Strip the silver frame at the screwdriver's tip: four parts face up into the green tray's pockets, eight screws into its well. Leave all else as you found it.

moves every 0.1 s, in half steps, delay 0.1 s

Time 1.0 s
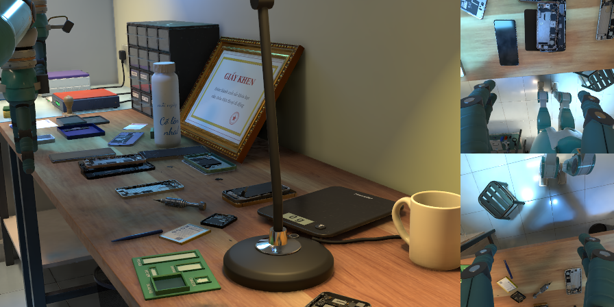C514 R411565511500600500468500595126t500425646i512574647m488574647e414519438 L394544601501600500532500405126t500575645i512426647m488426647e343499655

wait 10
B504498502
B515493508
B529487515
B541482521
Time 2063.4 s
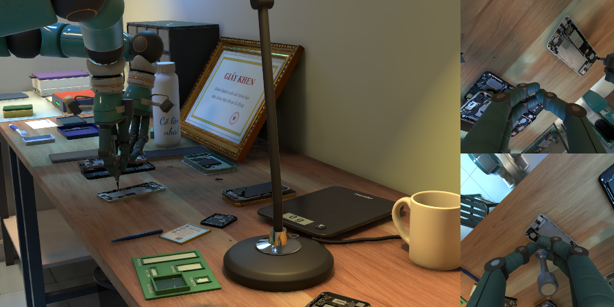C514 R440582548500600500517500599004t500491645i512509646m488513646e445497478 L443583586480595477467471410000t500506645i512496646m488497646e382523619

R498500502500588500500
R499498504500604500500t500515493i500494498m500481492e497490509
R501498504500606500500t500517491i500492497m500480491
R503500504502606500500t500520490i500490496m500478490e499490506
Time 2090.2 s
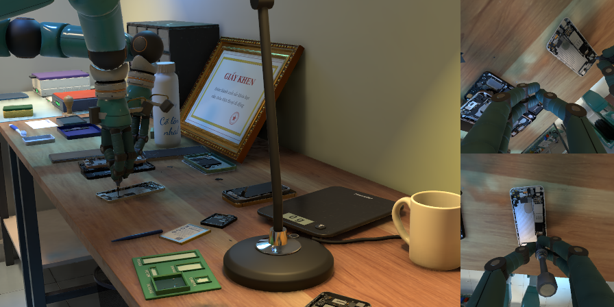C514 R441585549500600500559500419003t500491645i512509646m488513645e442490484 L442583586480595477467471410000t500506645i512496646m488497646e382523619

hold
hold
hold
hold
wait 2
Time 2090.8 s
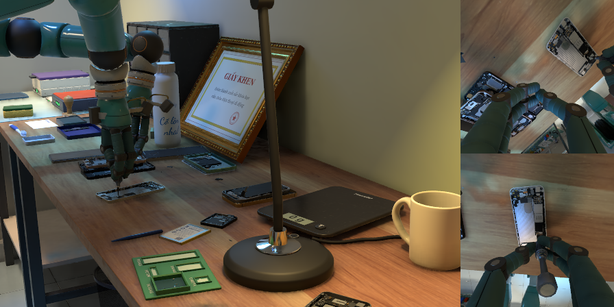C514 R441585549500600500559500419003t500491645i512509646m488513645e442490484 L442583586480595477467471410000t500506645i512496646m488497646e382523619

R500498500
R500494500
Rt500518491i500492497m500479491
Rt500514493i500495498m500482492
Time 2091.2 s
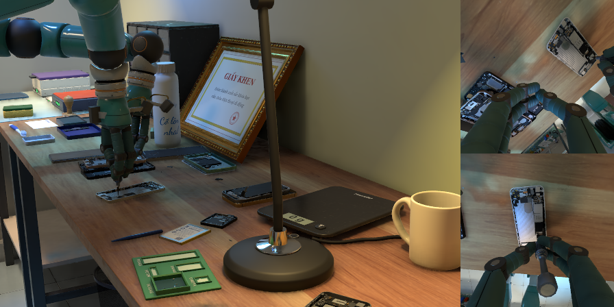C514 R441584549500600500559500419003t500491645i512509646m488513645e442489484 L443583586480595477467471410000t500506645i512496646m488497646e382523619

hold
R498500500
hold
R500502500
R500504500
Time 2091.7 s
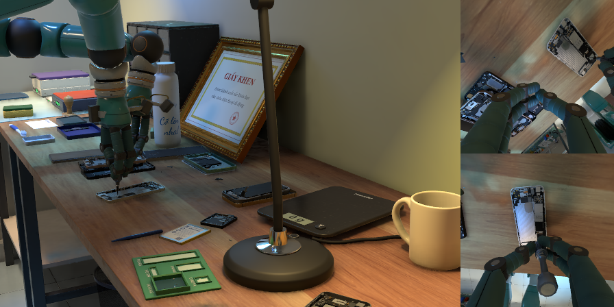C514 R441584549500600500559500419004t500490645i512509646m488513646e442490484 L443583586480595477467471410000t500506645i512496646m488497646e382523619

R500504500
R500504500
R500504500
Rt500515493
